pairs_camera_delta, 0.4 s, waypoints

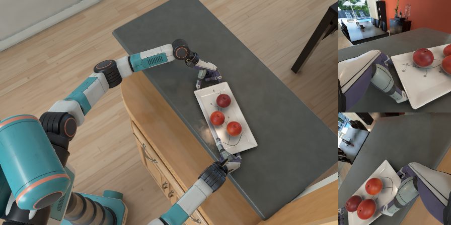R 236 139 1233, 1 -67 74, 76 49 43, 64, tips 15 -10 122, 17 101 119, 6 37 87, -9 32 79, -18 32 70. L 185 -119 1388, 17 87 47, -95 27 -15, 61, tips 16 9 122, 16 -96 120, 6 -37 87, -9 -31 79, -18 -32 71. Camera 1374, -1 -43 -90

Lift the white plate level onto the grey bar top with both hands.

R: position x=-1 y=+0 z=-5 rotation rx=+0.6 ry=-0.4 rz=-1.0 grip=-6 thumb thumb_x=+0 thumb_y=+0 thumb_z=+0 index index_x=+2 index_y=-11 index_z=+3 middle middle_x=+0 middle_y=+0 middle_z=+0 ring ring_x=+0 ring_y=+0 ring_z=+0 little little_x=+0 little_y=+0 little_z=+1 | L: position x=-3 y=-5 z=+0 rotation rx=-0.2 ry=+0.4 rz=+0.6 grip=-4 thumb thumb_x=+2 thumb_y=-1 thumb_z=+0 index index_x=+4 index_y=+6 index_z=+1 middle middle_x=+0 middle_y=+0 middle_z=+0 ring ring_x=+0 ring_y=+0 ring_z=+0 little little_x=+1 little_y=+0 little_z=+1
